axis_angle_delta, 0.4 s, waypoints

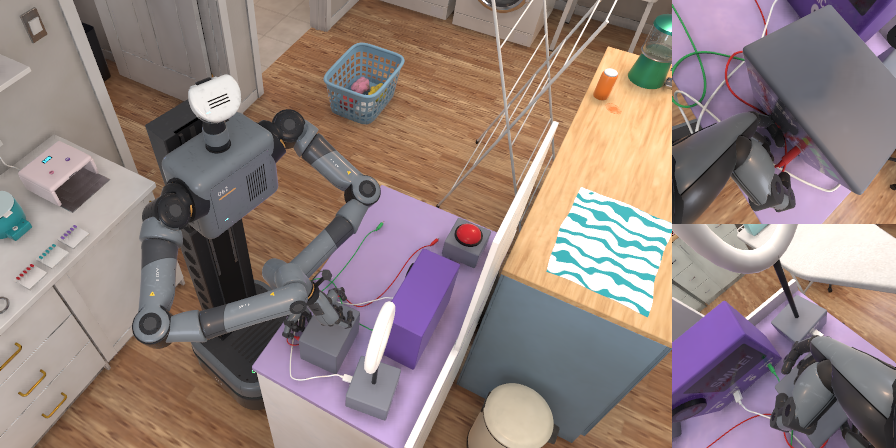R 520 0 1035, 5 82 -57, 69 -45 -57, 15, tips 17 25 108, 26 69 109, 6 44 75, -13 41 67. L 428 -118 884, 45 -67 -60, -11 -70 70, 19, tips 14 -23 107, 26 -72 105, 6 -44 74, -13 -40 66. Base. Camera 1042 -642 2421, -42 47 -78, 74 67 1

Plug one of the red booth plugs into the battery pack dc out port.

right position: 0.0 0.2 3.7; rotation: -0.24 -0.70 0.67 0.9; gripper: 1.6; thumb: 0.0 0.0 0.0; index: 0.0 0.0 0.0; middle: 0.0 0.0 0.0; ring: 0.0 0.0 0.0
left position: -2.4 1.8 3.9; rotation: 0.96 0.26 -0.13 0.4; gripper: 1.8; thumb: 0.3 -0.1 0.0; index: 0.0 0.1 0.3; middle: 0.0 0.0 0.0; ring: 0.0 0.0 0.0
base: 0.0 0.0 0.1
